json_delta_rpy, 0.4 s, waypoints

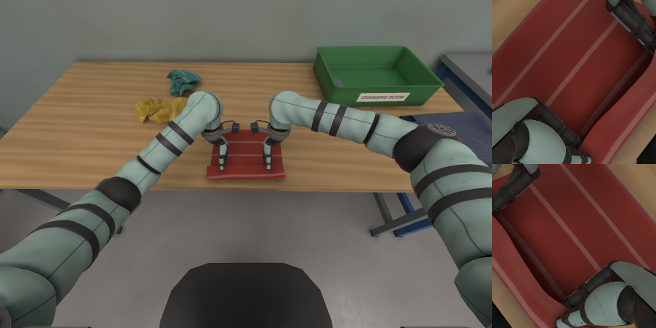R 469 -71 30, -70 2 -72, 71 12 -69, 0, tips 13 31 106, 20 42 106, 2 44 108. L 468 74 29, -70 -1 -71, -71 13 70, 0, tips 12 -32 106, 14 -43 106, 3 -43 106. Base. Head 0 48. Camera 148 0 534, 55 0 -84, 0 -100 0

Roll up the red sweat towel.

{"right": {"position": {"x": 5.1, "y": -0.6, "z": -6.1}, "rotation": {"roll": 0.1, "pitch": 7.6, "yaw": 0.4}, "thumb": {"thumb_x": 1.3, "thumb_y": 26.3, "thumb_z": -8.6}, "index": {"index_x": -4.2, "index_y": -13.6, "index_z": -5.8}, "middle": {"middle_x": 1.7, "middle_y": -11.0, "middle_z": -6.1}}, "left": {"position": {"x": 5.8, "y": -0.4, "z": -5.5}, "rotation": {"roll": 0.0, "pitch": 7.3, "yaw": 0.0}, "grip": 0.01, "thumb": {"thumb_x": 2.4, "thumb_y": -21.5, "thumb_z": -8.1}, "index": {"index_x": 2.6, "index_y": 14.2, "index_z": -5.1}, "middle": {"middle_x": 0.1, "middle_y": 7.3, "middle_z": -4.0}}, "base": {"forward": -0.1, "left": 0.0, "turn_left": 0.0}, "head": {"pan": -0.1, "tilt": 0.0}}
